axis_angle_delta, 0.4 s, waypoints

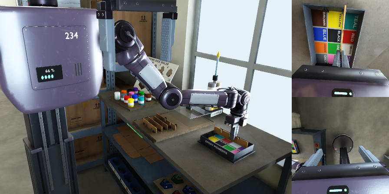R 443 27 540, 0 0 -100, 0 -100 0, 110. L 294 735 58, 0 -1 -100, 11 99 -1, 2. Base. Camera 730 -206 608, -71 61 -35, 65 76 1

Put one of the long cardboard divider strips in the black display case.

right position: 0.0 0.0 0.0; rotation: 0.70 -0.71 -0.08 0.1
left position: 0.0 0.0 -2.4; gripper: 0.0
base: 0.0 0.0 0.0
